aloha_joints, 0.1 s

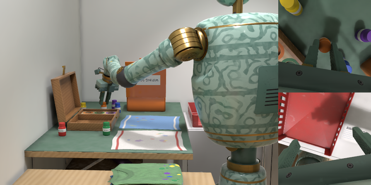R joints 60 63 -49 134 113 -123 105, 402 -275 154, 25 0 -97, -1 -100 0, 110. L joints 65 23 -37 56 65 -100 53, 676 311 57, 33 8 -94, 16 -99 -3, 23. Torso joints 340. Base. Camera -1088 1019 399, 88 -45 -15, -46 -89 0
[1.127, 0.400, -0.650, 0.977, 1.135, -1.739, 0.934, 0.21, 1.044, 1.107, -0.847, 2.342, 1.977, -2.154, 1.827, 1.00, 0.340, 0.000, 0.000, 0.000]

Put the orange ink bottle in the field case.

[1.153, 0.418, -0.621, 1.040, 1.186, -1.850, 1.004, 0.00, 1.044, 1.108, -0.848, 2.342, 1.977, -2.154, 1.828, 1.00, 0.340, 0.000, 0.000, 0.000]
